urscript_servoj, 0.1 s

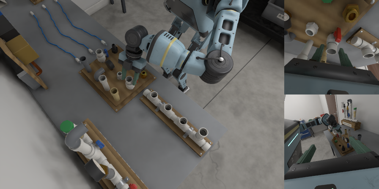R joints 54 42 17 127 -62 82 -22, 393 -231 1147, 20 96 -18, 98 -21 -1, 110. L joints 110 39 -80 109 -119 95 -94, 565 199 942, 40 15 -90, -35 94 0, 48. Torso joints 395. Base. Camera 754 592 1637, -24 -38 -89, -79 61 -5
servoj([0.9354, 0.7246, 0.2966, 2.2126, -1.0886, 1.4272, -0.3787]) # right
rq_move(0) # right
servoj([1.9277, 0.6873, -1.4037, 1.8942, -2.0847, 1.6646, -1.6364]) # left
rq_move(143) # left
set_torso([0.395])
set_base([0.000, 0.000, 0.0000])

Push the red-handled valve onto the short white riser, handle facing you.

servoj([1.9217, 0.6871, -1.4072, 1.8904, -2.0921, 1.6574, -1.6376]) # left
